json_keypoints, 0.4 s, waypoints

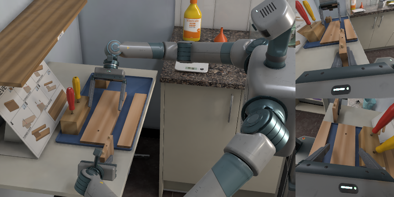R 703 -176 66, -2 71 -71, 100 3 0, 122. L 611 103 31, 4 -91 -41, -100 -4 0, 18. Base. Camera 201 1258 1136, 18 -81 -56, -98 -21 0
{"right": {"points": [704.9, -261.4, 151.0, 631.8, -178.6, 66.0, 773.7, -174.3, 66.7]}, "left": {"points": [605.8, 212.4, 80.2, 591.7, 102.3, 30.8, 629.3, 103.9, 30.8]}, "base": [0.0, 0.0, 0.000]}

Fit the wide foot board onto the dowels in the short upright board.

{"right": {"points": [704.6, -260.9, 107.7, 631.3, -178.3, 22.5, 773.3, -173.6, 23.3]}, "left": {"points": [604.8, 212.2, 76.5, 599.1, 102.7, 26.7, 619.2, 103.5, 26.7]}, "base": [0.0, 0.2, 0.000]}
